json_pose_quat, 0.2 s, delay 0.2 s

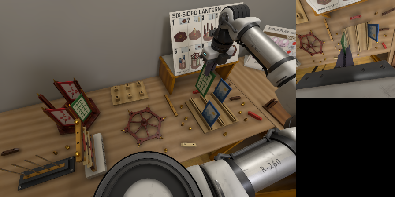R 706 -262 276, 1 0 -100, 31 -95 0, 3. Base. Head 0 52. Camera 245 0 681, 62 0 -79, 0 -100 0
{"arm": {"position": [0.706, -0.262, 0.276], "rotation": [0.000, 0.987, 0.158, 0.004], "gripper": 0.003}, "base": [0.000, 0.000, 0.000], "head": [0.001, 0.908]}

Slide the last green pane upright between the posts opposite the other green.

{"arm": {"position": [0.703, -0.175, 0.348], "rotation": [-0.002, 0.993, 0.117, 0.004], "gripper": 0.000}, "head": [0.000, 0.906]}
